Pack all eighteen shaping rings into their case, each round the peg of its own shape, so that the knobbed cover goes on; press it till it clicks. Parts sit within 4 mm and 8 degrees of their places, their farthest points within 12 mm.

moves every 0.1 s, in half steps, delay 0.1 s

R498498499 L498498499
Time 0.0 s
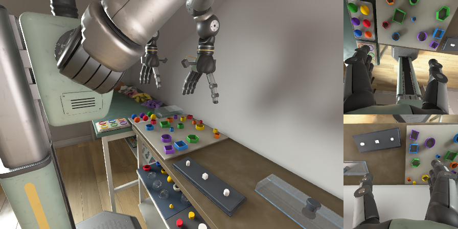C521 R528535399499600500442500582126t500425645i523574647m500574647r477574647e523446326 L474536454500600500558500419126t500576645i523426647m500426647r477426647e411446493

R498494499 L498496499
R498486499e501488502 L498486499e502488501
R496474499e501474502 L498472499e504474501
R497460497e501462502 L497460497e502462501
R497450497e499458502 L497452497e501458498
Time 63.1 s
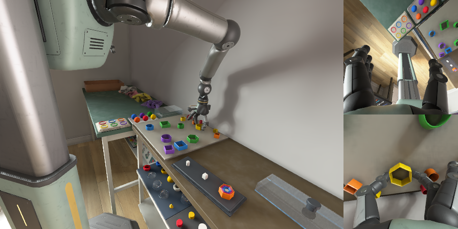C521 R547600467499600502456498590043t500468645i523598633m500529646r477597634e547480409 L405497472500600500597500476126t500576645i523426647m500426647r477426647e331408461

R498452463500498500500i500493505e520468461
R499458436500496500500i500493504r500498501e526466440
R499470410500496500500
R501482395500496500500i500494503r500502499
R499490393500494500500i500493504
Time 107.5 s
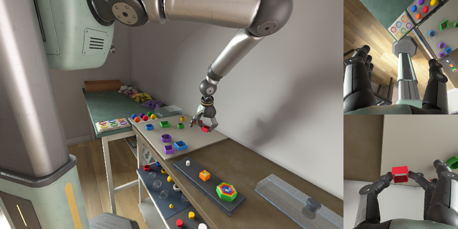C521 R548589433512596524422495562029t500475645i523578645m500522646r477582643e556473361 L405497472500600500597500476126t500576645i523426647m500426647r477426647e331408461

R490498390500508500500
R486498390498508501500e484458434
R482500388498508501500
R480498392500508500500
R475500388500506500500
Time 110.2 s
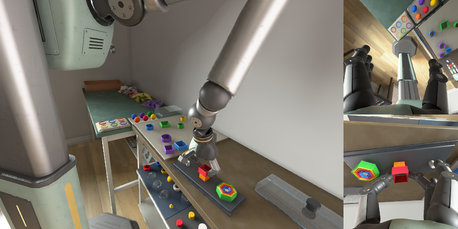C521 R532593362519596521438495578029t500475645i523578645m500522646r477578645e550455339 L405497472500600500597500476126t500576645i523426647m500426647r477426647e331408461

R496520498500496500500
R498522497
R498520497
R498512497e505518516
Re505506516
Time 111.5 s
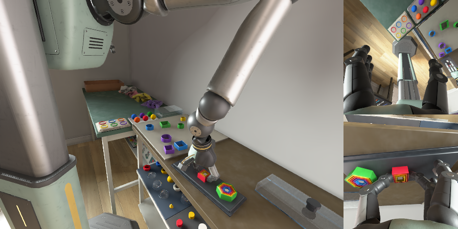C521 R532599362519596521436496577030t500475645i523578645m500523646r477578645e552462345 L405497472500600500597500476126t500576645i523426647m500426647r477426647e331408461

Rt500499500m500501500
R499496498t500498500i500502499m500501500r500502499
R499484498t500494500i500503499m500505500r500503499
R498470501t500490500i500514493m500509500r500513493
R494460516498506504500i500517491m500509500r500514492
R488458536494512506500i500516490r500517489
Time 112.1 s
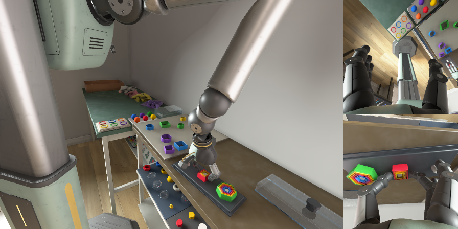C521 R532597362519596521436495577041t500470645i523582643m500528646r477582643e552459344 L405497472500600500597500476126t500576645i523426647m500426647r477426647e331408461

R478466562494516509500i500511492r500513491
R469478580494516509500r500509493
R462486584494516509500r500505496
R454490583494516509500i500504496
R445494577494516509500r500502498
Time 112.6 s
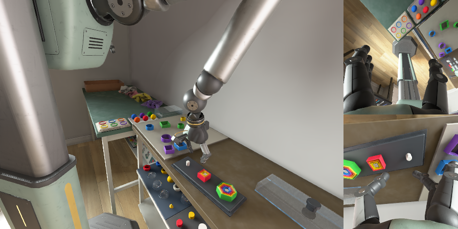C521 R526589379514598514448495585052t500464644i523599632m500534646r477601631e551454343 L405497472500600500597500476126t500576645i523426647m500426647r477426647e331408461

R438498569494514509500i500503497
R430502565494516509500
R428504559494516509500
R433506548494516509500
R443508533495516510500
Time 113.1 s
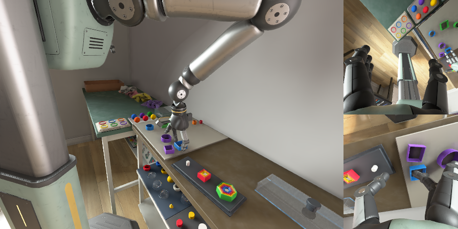C521 R509589398507600507461496592052t500464644i523599632m500534646r477603629e555473356 L405497472500600500597500476126t500576645i523426647m500426647r477426647e331408461

R462512518495516510500
R481516508497514509500
R491512501497510507500
hold
hold
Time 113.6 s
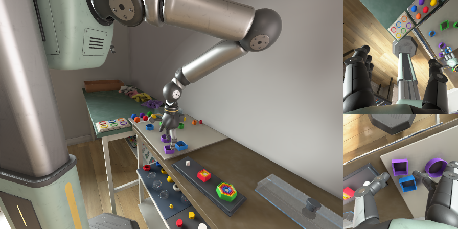C521 R500593404499600503473497596053t500464644i523599632m500534646r477603629e555483364 L405497472500600500597500476126t500576645i523426647m500426647r477426647e331408461

hold
hold
hold
hold
R496518498501500497500
R494536499
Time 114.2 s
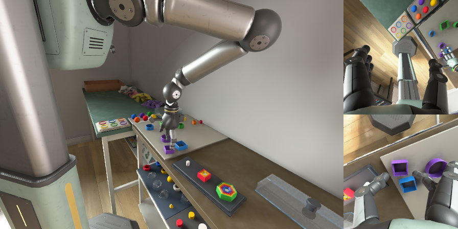C521 R500593404499600503473497596053t500464644i523599632m500534646r477603629e555483364 L405497472500600500597500476126t500576645i523426647m500426647r477426647e331408461

R494538499
R497528499
R498514497
R496504498
hold
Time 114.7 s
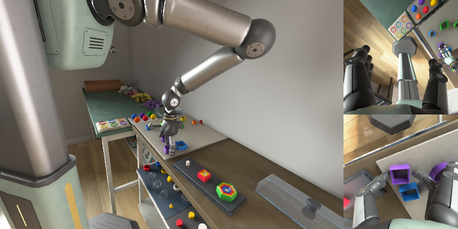C521 R500601404500600503473497596053t500464644i523599632m500534646r477603629e554488366 L405497472500600500597500476126t500576645i523426647m500426647r477426647e331408461

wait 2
Rt500503500m500497500
R499498498t500507500m500493500
Rt500510500m500495500
Rt500504500m500495500
Rt500504500m500495500
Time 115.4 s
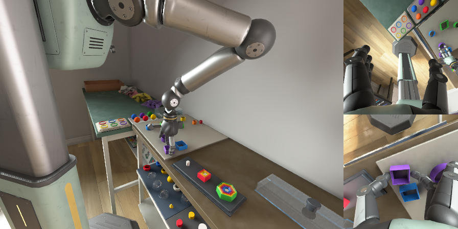C521 R500601404500600503473497596041t500470645i523599632m500529646r477603629e554488366 L405497472500600500597500476126t500576645i523426647m500426647r477426647e331408461

Rt500500501m500499500
Rt500503500i500503497m500496499r500499501
Rt500507499i500500499m500491498r500495505
Rt500509498i500496503m500488497r500494505
Ri500495504r500494505
R499490498t500510498i500495503m500487497r500492506
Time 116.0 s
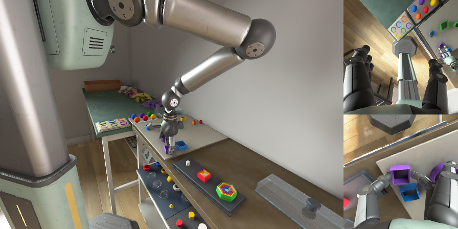C521 R500601404500600503473497596036t500472645i523594636m500526646r477597634e554488366 L405497472500600500597500476126t500576645i523426647m500426647r477426647e331408461

R499474498i500497502r500495504
R506460494500496500500
R520456487500490500500i500501499r500499501
R541460475500486500500
R562468460500484500500
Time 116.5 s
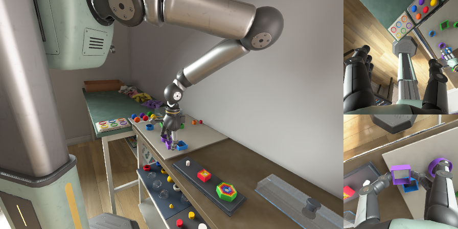C521 R502594402500600503470497595036t500473645i523587642m500527646r477590639e555482363 L405497472500600500597500476126t500576645i523426647m500426647r477426647e331408461

R573478443499484498500
R572488434500484500500
R565494431500484500500e485428448
R560498427500484500500e481440453
R551498421500486500500
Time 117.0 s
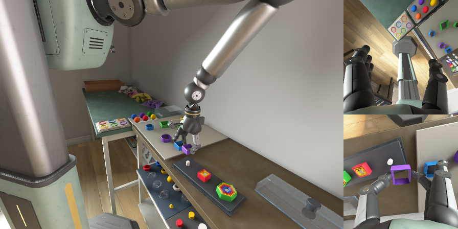C521 R522589386499600502455497589036t500473645i523585643m500527646r477588641e553460347 L405497472500600500597500476126t500576645i523426647m500426647r477426647e331408461

R547500415500486500500
R536500417500484500500
R525500429500484500500
R516502447500484500500
R508506468499484498500
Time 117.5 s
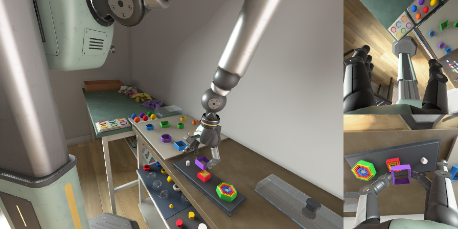C521 R532589366499600502443497582036t500473645i523585643m500527646r477588641e548447340 L405497472500600500597500476126t500576645i523426647m500426647r477426647e331408461

R502508484499488498500
R500506493
R497502495
hold
hold
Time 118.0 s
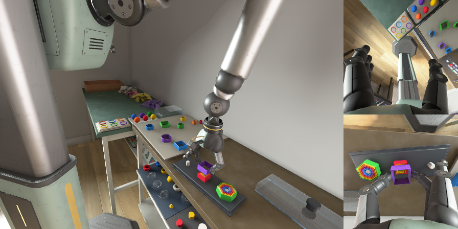C521 R533591363499600502437498578036t500473645i523585643m500527646r477588641e549447340 L405497472500600500597500476126t500576645i523426647m500426647r477426647e331408461

hold
R499500498
hold
hold
hold
R496506498503498501500
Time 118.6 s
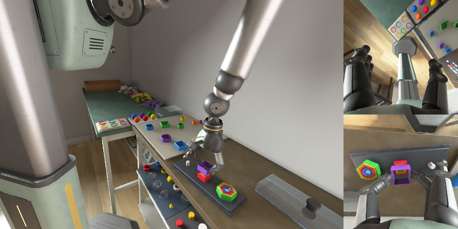C521 R533591363499600502437498578036t500473645i523585643m500527646r477588641e549447340 L405497472500600500597500476126t500576645i523426647m500426647r477426647e331408461

R495514496
R498516497
R499516498
R500518500
R502520499
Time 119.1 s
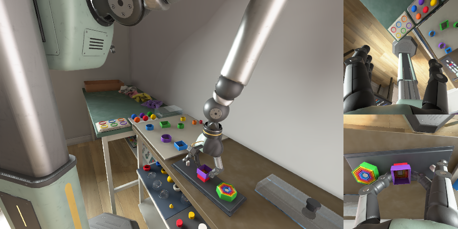C521 R533595362498600503436497577036t500473645i523585643m500527646r477588641e550450341 L405497472500600500597500476126t500576645i523426647m500426647r477426647e331408461

R502520499
R499518498500502500500
R497512499
hold
hold
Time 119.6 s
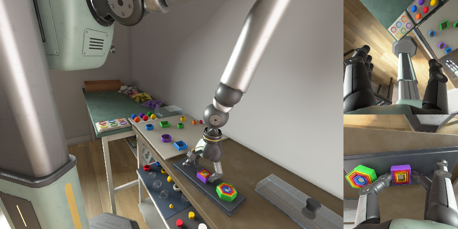C521 R533600362498600503437497578036t500473645i523585643m500527646r477588641e551455343 L405497472500600500597500476126t500576645i523426647m500426647r477426647e331408461

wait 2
Rt500504499i500502499m500493499
R499498498t500499500i500501500m500499500r500501500
Rm500501500
Rt500499500
Rt500499500i500499500m500501500
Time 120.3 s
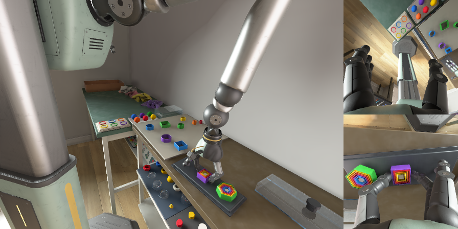C521 R533600362498600503437497578039t500472645i523585643m500529647r477588641e551455343 L405497472500600500597500476126t500576645i523426647m500426647r477426647e331408461

R497496499t500498500i500501500m500501500r500500501
R497480502t500493500i500503498m500505500r500502499
R499464506t500490500i500511493m500508500r500508494
R510458522500502500500t500490500i500511492m500509500r500506495
R522462545499506498500i500513490m500505500
R529470574499508498500i500508493r500510492
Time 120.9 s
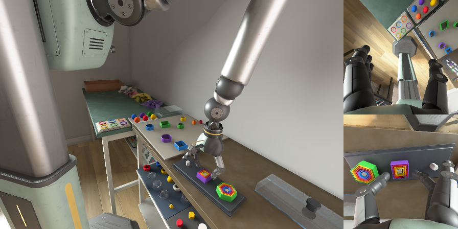C521 R534594365498600503438497578054t500464645i523593637m500536647r477592638e550450341 L405497472500600500597500476126t500576645i523426647m500426647r477426647e331408461

R526480595500508500500i500508493r500511491
R514486606500506500500i500507494
R497490609500506500500r500504497
R471496602500508500500i500504496r500504496
R448500596500508500500r500503497
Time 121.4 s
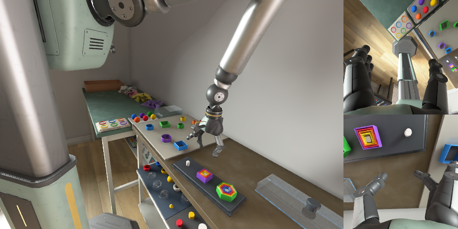C521 R540589387499600503442497582059t500461645i523600632m500537647r477599632e552456345 L405497472500600500597500476126t500576645i523426647m500426647r477426647e331408461

R425502582500508500500
R412504567499508498500
R417504549499506498500
R429506534500506500500
R450512518500508500500
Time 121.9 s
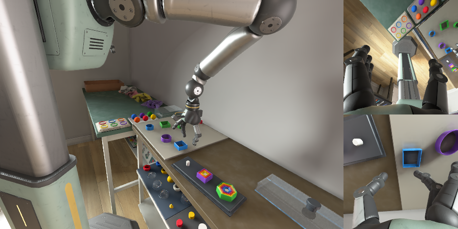C521 R521590410500600502449498586059t500460645i523602629m500537647r477603629e555475359 L405497472500600500597500476126t500576645i523426647m500426647r477426647e331408460

R469516508500506500500
R487512502500504500500
R494504499
hold
hold
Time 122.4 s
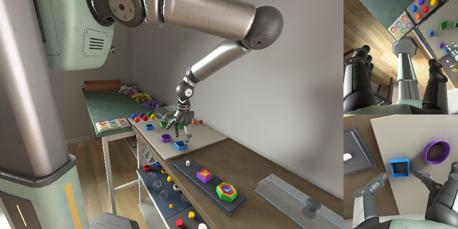C521 R514593413499600502453498588059t500460645i523602629m500537647r477603629e555481364 L405497472500600500597500476126t500576645i523426647m500426647r477426647e331408460

hold
R496518498e500504512
R496534498e500512512
R497534499
R498528497
R498516497
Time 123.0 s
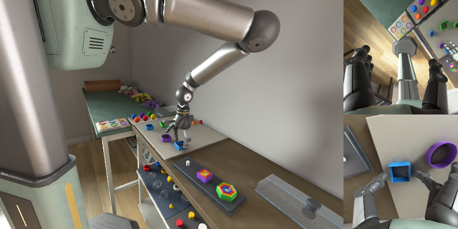C521 R514599413499600502453498588059t500460645i523602629m500537647r477603629e555484366 L405497472500600500597500476126t500576645i523426647m500426647r477426647e331408461

hold
R497500499
hold
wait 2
Rt500504500m500496500
Rt500505500m500495500
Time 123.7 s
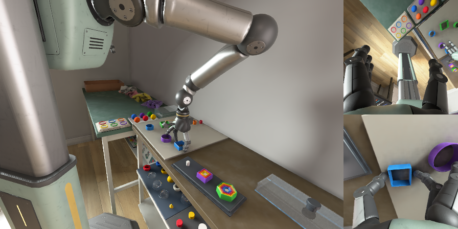C521 R514601413499600502453498588059t500460645i523602629m500537647r477603629e554485367 L405497472500600500597500476126t500576645i523426647m500426647r477426647e331408461

Rt500505500m500495500
Rt500505500m500495500
Rt500505500m500495500
Rt500505500m500495500
Rt500504499i500499501m500495499r500499501
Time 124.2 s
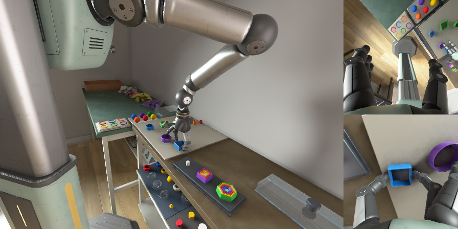C521 R514601413499600502453498588047t500466645i523602629m500531647r477603629e554485367 L405497472500600500597500476126t500576645i523426647m500426647r477426647e331408461

Rt500506499i500497503m500490498r500495504
Rt500509498i500494505m500486496r500494505
Ri500494505r500494505
R499488498t500510498i500494505m500486497r500494505
R499468498i500494505r500494505
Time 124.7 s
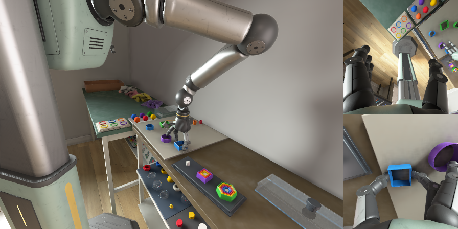C521 R514601413499600502453498588043t500468645i523597634m500529646r477597634e554485367 L405497472500600500597500476126t500576645i523426647m500426647r477426647e331408461

R510456493i500493505r500493505
R532456486500496500500i500493504r500493504
R558462472500494500500i500493504r500494504
R579472456500492500500i500493504r500493504
R586482437500492500500i500493504r500493504
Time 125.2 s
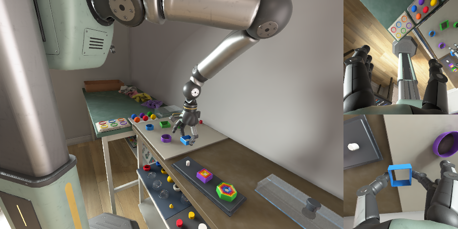C521 R521592410499600502451498587043t500468645i523588640m500529647r477588640e555475360 L405497472500600500597500476126t500576645i523426647m500426647r477426647e331408461

R580488422500494500500i500493504r500496502
R559492411500494500500r500497502
R538496401502492499500e481438453
R514500393502492499500e480444458
R490500390500494500500i500499500r500500499e480454465
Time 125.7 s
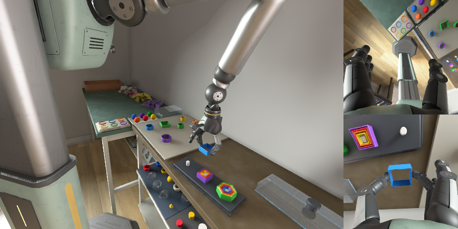C521 R540589386499600502444498583043t500468645i523580645m500529647r477582644e552456345 L405497472500600500597500476126t500576645i523426647m500426647r477426647e331408461

R476500397500494500500e483460478
R469498415500492500500e487470484
R473500441500492500500i500499500r500497501e494484494
R480506465500492500500
R490508480
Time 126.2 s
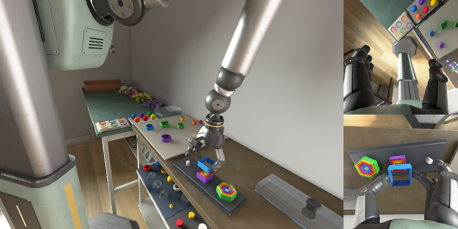C521 R534589365499600502439497579043t500468645i523578645m500529647r477581643e548446339 L405497472500600500597500476126t500576645i523426647m500426647r477426647e331408461

R495506492
hold
R496500498
hold
hold
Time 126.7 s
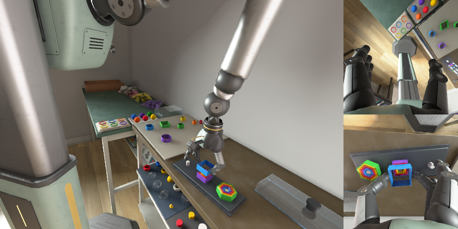C521 R533591363499600502438498578043t500468645i523578645m500529647r477578645e548447340 L405497472500600500597500476126t500576645i523426647m500426647r477426647e331408461

R499498498
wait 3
R496508498
R494518499501498497500
R494520499
R497518499
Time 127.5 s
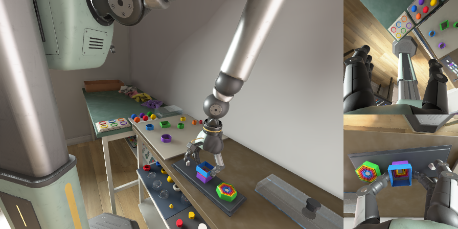C521 R533592362499600502438498578043t500468645i523578645m500529647r477578645e549449340 L405497472500600500597500476126t500576645i523426647m500426647r477426647e331408461

R501518497
R501520497
R499520498
R499518498
R497512499
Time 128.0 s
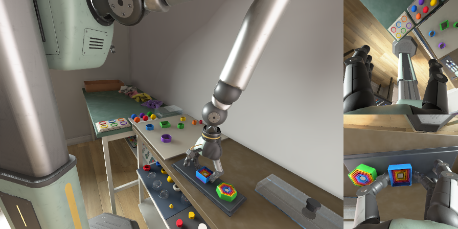C521 R533599362500600502437498578043t500468645i523578645m500529647r477578645e551454343 L405497472500600500597500476126t500576645i523426647m500426647r477426647e331408461

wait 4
Rt500505499m500493499
R497500499t500499500m500499500
Rm500501500
R499500498t500499500
Rt500499500m500501500
